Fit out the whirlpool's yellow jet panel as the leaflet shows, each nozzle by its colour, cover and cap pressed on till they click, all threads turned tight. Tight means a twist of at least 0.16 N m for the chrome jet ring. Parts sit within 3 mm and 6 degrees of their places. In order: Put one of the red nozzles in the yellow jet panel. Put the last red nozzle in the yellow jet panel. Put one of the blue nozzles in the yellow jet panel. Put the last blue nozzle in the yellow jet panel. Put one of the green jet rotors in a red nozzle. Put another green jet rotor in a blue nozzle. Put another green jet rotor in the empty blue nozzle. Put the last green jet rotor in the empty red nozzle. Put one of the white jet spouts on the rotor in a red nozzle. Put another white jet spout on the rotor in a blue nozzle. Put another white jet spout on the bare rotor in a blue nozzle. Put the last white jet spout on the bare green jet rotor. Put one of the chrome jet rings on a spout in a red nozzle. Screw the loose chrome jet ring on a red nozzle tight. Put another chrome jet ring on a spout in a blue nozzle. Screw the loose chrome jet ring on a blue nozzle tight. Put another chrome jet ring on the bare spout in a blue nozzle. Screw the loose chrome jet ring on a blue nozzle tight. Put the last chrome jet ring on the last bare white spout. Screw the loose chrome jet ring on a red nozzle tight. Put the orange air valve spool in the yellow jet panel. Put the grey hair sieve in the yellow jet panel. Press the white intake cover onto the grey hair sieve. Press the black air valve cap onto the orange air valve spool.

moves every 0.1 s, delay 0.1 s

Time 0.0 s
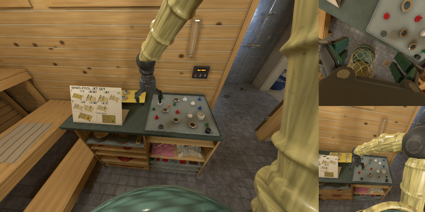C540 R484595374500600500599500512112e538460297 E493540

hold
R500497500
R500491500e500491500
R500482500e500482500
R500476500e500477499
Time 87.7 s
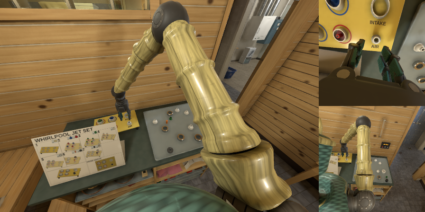C540 R439648396500600500599500515048e512503355 E478540

R552500515500504500500e536492506
R553500515500503500500e536493505
R552500515500503499500e536495505
R552500515500503499500e535496504
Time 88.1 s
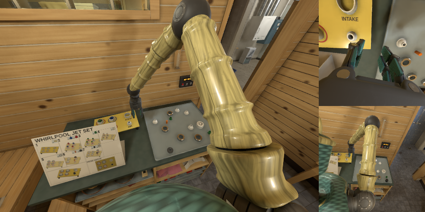C540 R461649403499600500599501510048e528500357 E478540

R552500515500503499500e535496503
R552500515500504500500
R552499515500504500500
R552500515500503499500
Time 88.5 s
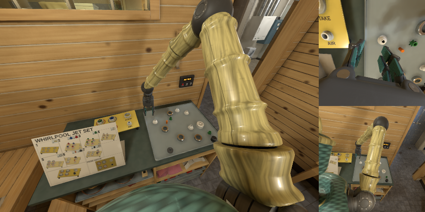C540 R484649409499600500600501505048e544499358 E478540

R551500515500503499500e537501500
R552500515500503499500
R552503515500504500500
R550507515500504500500
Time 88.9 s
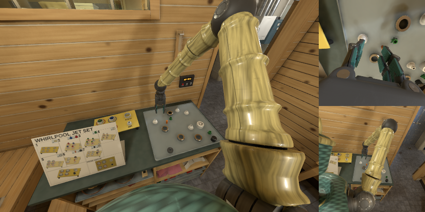C540 R504649415500600500600500501048e557499358 E478540

R544514513500503499500e528512505
R538522511500503499500e521516508
R529528508500503500500
R520530506500503500500
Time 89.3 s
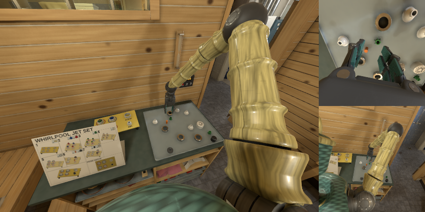C540 R523658421499600500600501495048e570506361 E478540

R510523503
R504515501
R501507499
R500502499
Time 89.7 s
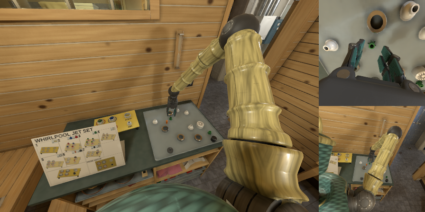C540 R527665422500600500600500494048e570510363 E478540

hold
hold
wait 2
R498499499
hold
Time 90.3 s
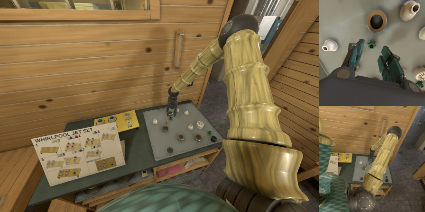C540 R526666422500600500600500494048e569510364 E478540

R499499499
hold
hold
R500504500
R500508500
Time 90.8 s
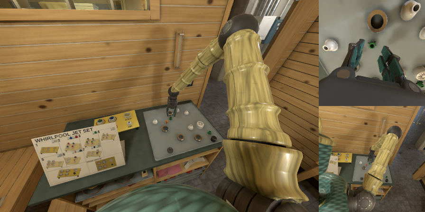C540 R526666422500600500600500494048e569511364 E478540

R499514500
R499518500
R500520500e495513508
R500517500e497512507
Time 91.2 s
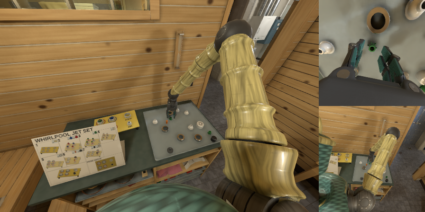C540 R526673422500600500600500494048e567515367 E478540

R500511500e498508504
R500505500e498504502
Re499501501
hold
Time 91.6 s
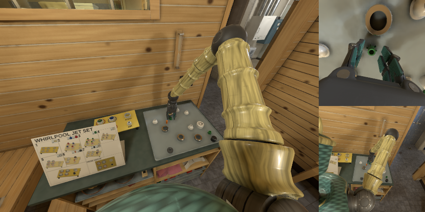C540 R526676422500600500600500494048e566518368 E478540

hold
R500500499500501500460
R500500499500501500460
R499500499500500500460
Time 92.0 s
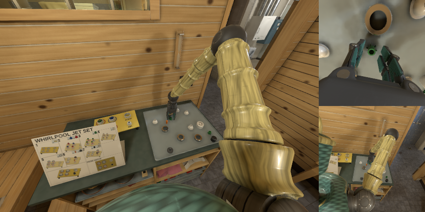C540 R526677422500600500600500493027e566518368 E478540

R499499500500499500473
hold
R500500500
hold
hold
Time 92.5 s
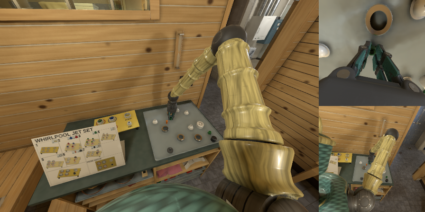C540 R526677422500600500600500494017e566518368 E478540

R500494499
R499486499
R498474500e506484490
R496464500e508478486
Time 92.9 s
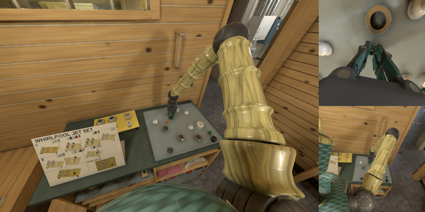C540 R526671422499600500600501494017e567514366 E478540

R491457498e506474483
R485455497e501473483
R475460497e493478487
R465468498e484483491
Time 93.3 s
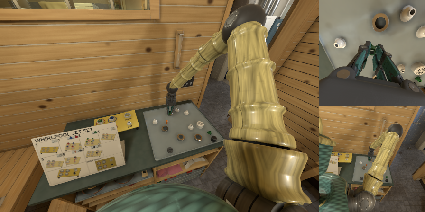C540 R520653421499600500600501494017e568503359 E478540

R456478497500500499500e474489496
R451487496
R448493496
R447497495
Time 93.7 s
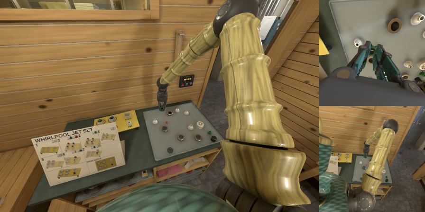C540 R500646420501600500600499494017e554499358 E478540

R446499495e465505504
R446499496
R447500496
R446500496
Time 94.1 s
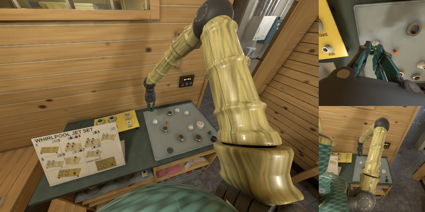C540 R477646418501600500600499494017e538502359 E478540

R446500495e464509501
R446499495e465510500
R447499496e465511499
R446500496e464512498
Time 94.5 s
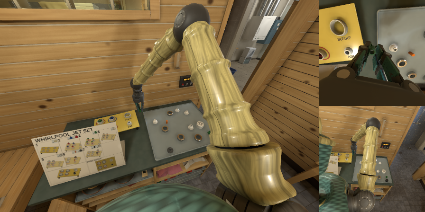C540 R453646416501600500600499494017e522506359 E478540

R447500496e464513498
R446500495e464514497
R446499495e464515496
R447500495e464517495
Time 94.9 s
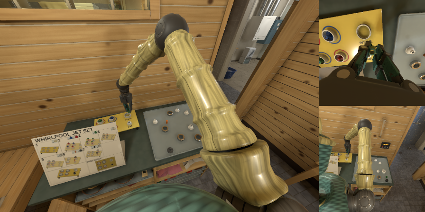C540 R430646414500600500600500494017e506512358 E478540

R447500496e465518495
R447501496
R450503496
R455509496
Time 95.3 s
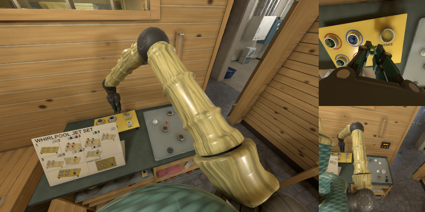C540 R408647412501600500600499494017e491521355 E478540

R462514497
R472517498
R483515499
R491511499
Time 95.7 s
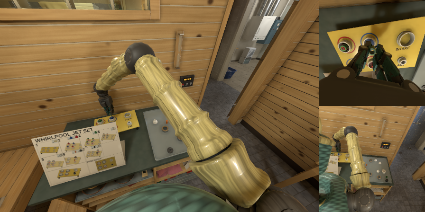C540 R395654411500600500600500494017e481531354 E478540

R497505500
hold
R500500500
hold
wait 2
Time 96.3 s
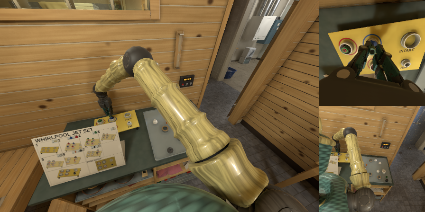C540 R394655411500600500600500494017e480532354 E478540

R501500500
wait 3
R500501500
hold
R500503500
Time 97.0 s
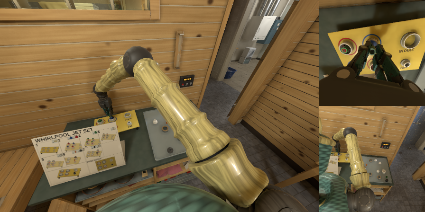C540 R394655411500600500600500494017e480533354 E478540

R500505500
R500507499e500506503
R500509500e501507503
R500510500e499508503
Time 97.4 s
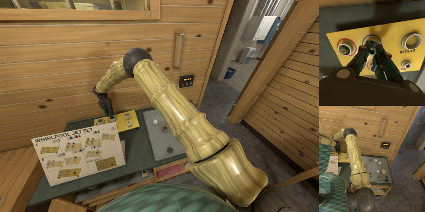C540 R394657411500600500600500494017e479534355 E478540

R500511500
R500512499
R500512499
R500508500
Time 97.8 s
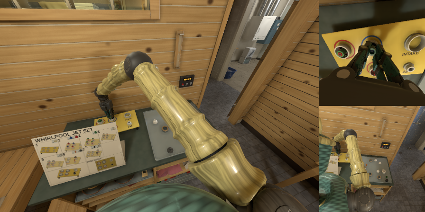C540 R394663411500600500600500494017e479538356 E478540

R500505500
R500502500
hold
hold
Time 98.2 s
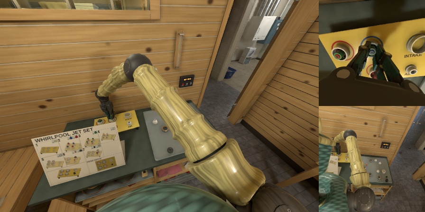C540 R394664411500600500600500494017e478539356 E478540

hold
R500501500500500500531
hold
hold
hold
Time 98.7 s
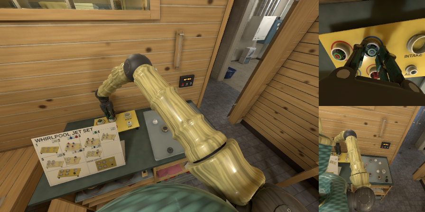C540 R394665411500600500600500494048e478539356 E478540

hold
hold
R500493500
R501486499
R505477499
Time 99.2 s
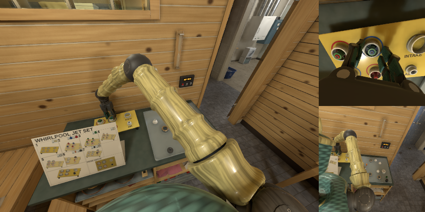C540 R394663411500600500600500494048e479537355 E478540

R511472498
R521471497500499500500
R532475495499498500500e527467502
R542483493499498500500e533468504
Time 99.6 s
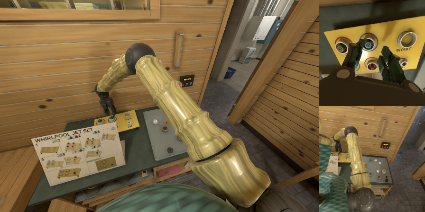C540 R401652410500600501600500495048e487524355 E478540

R549491492499498500500e535470504
R552497492500497499500e536473503
R554499492500497499500
R555500492
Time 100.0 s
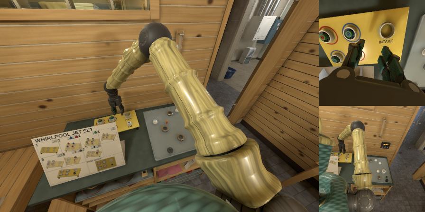C540 R422648407500600501600500499048e502511356 E478540

R555500492499498500500
R554500492499497500500
R555500492500497499500e537482500
R554500492500498499500
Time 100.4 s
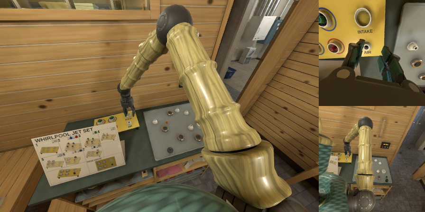C540 R445648404499600500600501502048e518502356 E478540

R554500492499498499500
R554500492499497499500
R554500492
R554499492500498500500e539488497
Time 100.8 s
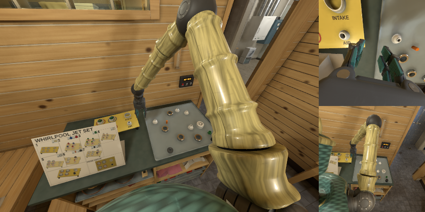C540 R469649400500600500600500506048e533496354 E478540

R554500492500497500500e540490497
R554500492e538491495
R554500492500498499500e538492493
R553500492500497499500e538493493
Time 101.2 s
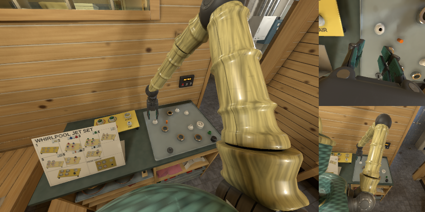C540 R492649397499600500600501509048e550492352 E478540

R554500492
R555500492499498499500
R554500492499497499500
R553500493500497499500e540497489
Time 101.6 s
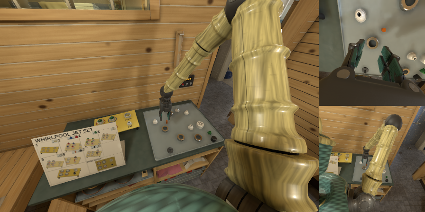C540 R516648394499600500599501513048e567489348 E478540

R554500493500498499500
R554500492500498500500
R554500492500498500500
R554500492500497499500e541500483
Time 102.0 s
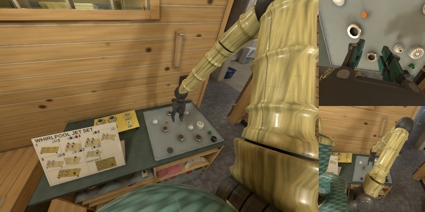C540 R539649391499600500599501516048e586489342 E478540

R554500493e541501481
R553500493500498499500e540502480
R554500492500497499500e540503478
R554499492500497499500e539504476
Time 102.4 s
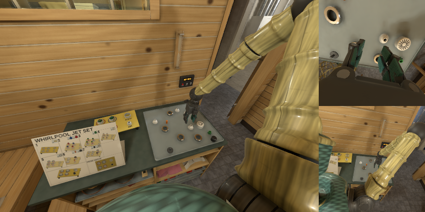C540 R563649387499600500598501520048e605490333 E478540

R553500493500498499500e537505475
R553502494500498499500e534507477
R551506493500498499500e531508480
R546515493500498499500e517507492
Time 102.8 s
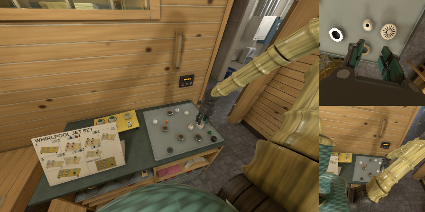C540 R583649385499600500597501523048e618492325 E478540

R540523495500497499500e504508505
R530527498e501512512
R520529498500499499500e502516515
R512523498500499499500e501513514
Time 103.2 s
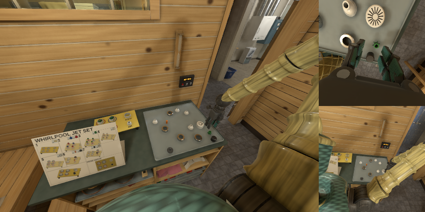C540 R601658382499600500596501527048e625497324 E478540

R506516498e498509511
R500507500e497504506
Re498501502
hold
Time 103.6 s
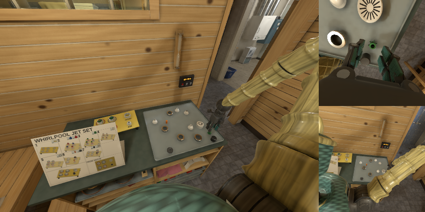C540 R604666381500600499596501528048e625502328 E478540

hold
hold
hold
R500503500
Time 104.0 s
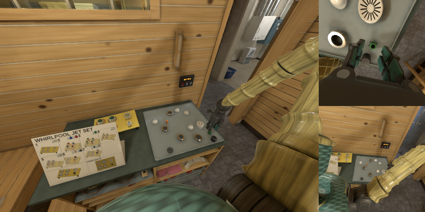C540 R604665382500600500596500528048e625502328 E478540

R500507500
R501513500
R502517501
R502518501
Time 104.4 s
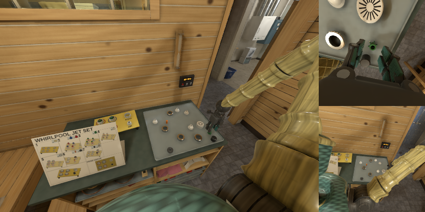C540 R604669382500600499596500528048e624505332 E478540

R501515501
R499510500
R499505499
hold
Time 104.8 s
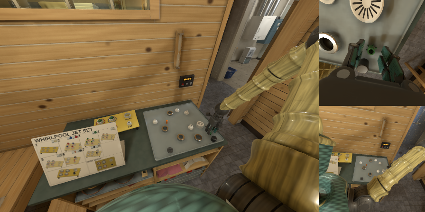C540 R604675382500600499596500528048e623508336 E478540

hold
R500500500501500500460
R499500500501500500460
R499499500500500500460e503501499
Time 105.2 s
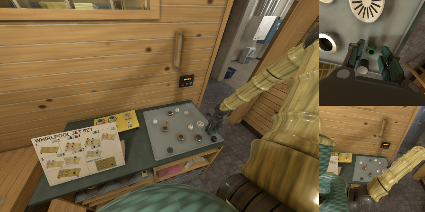C540 R605676382500600500596500528034e623508336 E478540

R499499499500500500478e504501498
R500500499
hold
hold
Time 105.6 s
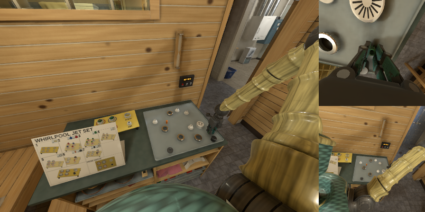C540 R605676382500600500596500528017e624509336 E478540

hold
hold
R499499499
hold
hold
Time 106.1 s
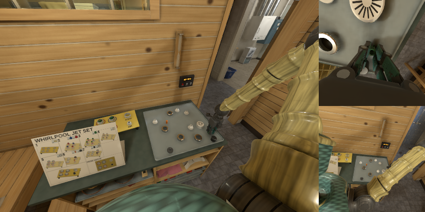C540 R604676382500600500596500528017e624508336 E478540

hold
R499493499
R499485499
R498473500
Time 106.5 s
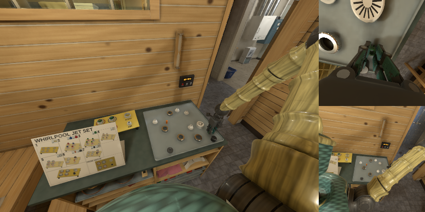C540 R604673382500600500596500528017e624506333 E478540

R495463500
R488456500e501474473
R481455499e497474475
R471462500e488476485
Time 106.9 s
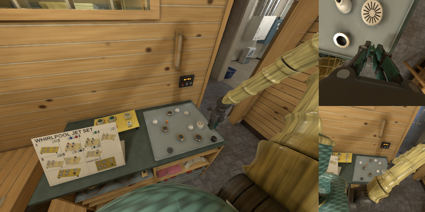C540 R600656382500600501596500527017e623495323 E478540

R461471501499499500500e481480496
R452481502e473484507
R448488501499500500500e468487514
R445495500e465491519
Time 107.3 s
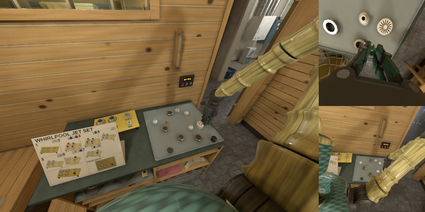C540 R581647383501600500596499528017e611487325 E478540

R444498501e463493521
R443499501e460495521
R443499502e460496520
R444499502e460497518
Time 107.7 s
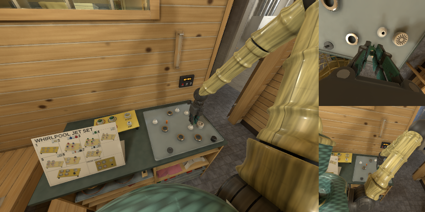C540 R557646383501600500596499528017e593484334 E478540

R443499502e459498517
R443500502e459499515
R443500502e459500514
R444499501e460501512
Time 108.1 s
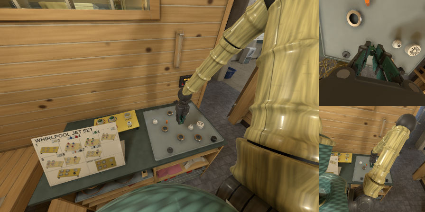C540 R532646384501600500596499528017e573483341 E478540

R444499501e461502511
R443500502e461503510
R443500502e461505509
R443499502e462505507
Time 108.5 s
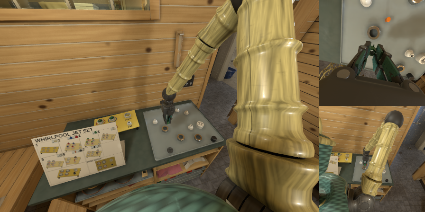C540 R508646384501600500596500528017e555484345 E478540

R444499502e463506506
R444499502e464507506
R444499502e463508505
R444499502e463509504
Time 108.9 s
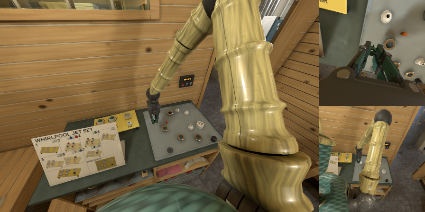C540 R484646385500600500596500528017e538487348 E478540

R444500502e464510504
R443500502e464512503
R443500502e465512502
R444499502e466513502
